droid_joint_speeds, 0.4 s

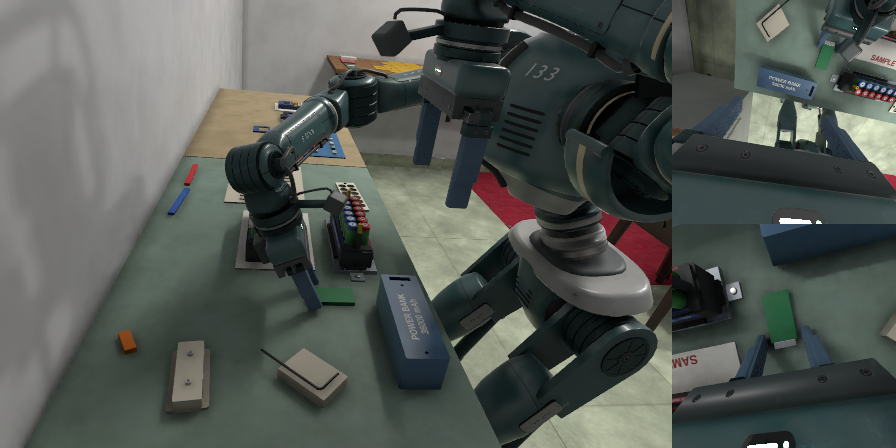R joints 80 -14 -94 47 -74 94 61, 414 115 16, -42 0 -91, 1 100 0, 48. L joints 123 61 -90 129 -59 101 -108, 301 218 251, 0 0 -100, 0 -100 0, 110. Torso joints 325. Base. Camera 488 665 417, -16 -87 -46, -99 12 11

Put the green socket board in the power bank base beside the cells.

[0.00, -0.01, 0.00, -0.01, 0.00, 0.01, -0.01, 0.76, 0.00, 0.00, 0.00, 0.00, 0.00, 0.00, 0.00, 0.00, 0.000, 0.000, 0.000, 0.000]
